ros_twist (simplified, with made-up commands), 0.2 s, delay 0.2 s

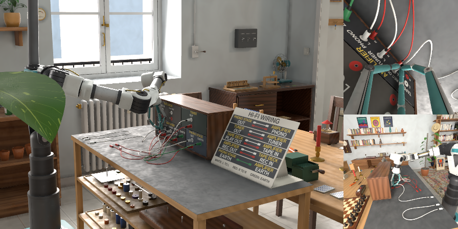R 657 -136 84, 25 -2 -97, -23 97 -8, 4, tips 0 -10 197, 2 7 196, -5 6 198. Base. Camera -820 -2287 700, 57 79 -20, 81 -59 0

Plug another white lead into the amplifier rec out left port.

twist: {linear: {x: 0.000, y: 0.000, z: 0.000}, angular: {x: 0.00, y: 0.00, z: 0.00}}
gripper: {position: 0.027}
thumb: {thumb_x: 0.000, thumb_y: -0.011, thumb_z: 0.004}
index: {index_x: 0.011, index_y: 0.004, index_z: 0.004}
middle: {middle_x: -0.009, middle_y: 0.005, middle_z: 0.006}
cmd_vel: {linear: {x: 0.000, y: 0.000}, angular: {z: 0.00}}
